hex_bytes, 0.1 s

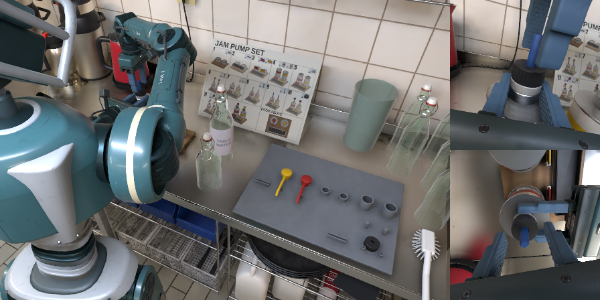R -298 618 1007, 0 100 0, -31 0 -95, 50. L -301 672 1007, 51 1 86, 86 0 -51, 37. Base. Camera 819, 0 68 73, 100 0 0

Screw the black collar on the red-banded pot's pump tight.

89488870F8097F96A98B57FF8057F77FB81580D742800800800
